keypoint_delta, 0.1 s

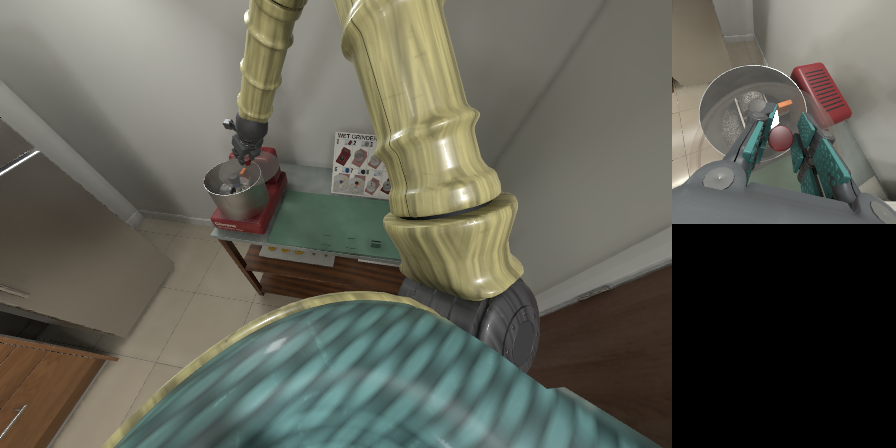R -337 495 705, -45 76 47, 71 -1 71, 30. Base. Head -39 52. Camera 840, 0 79 61, 100 0 0

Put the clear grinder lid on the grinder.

R454502507516500516472501474 B500500500
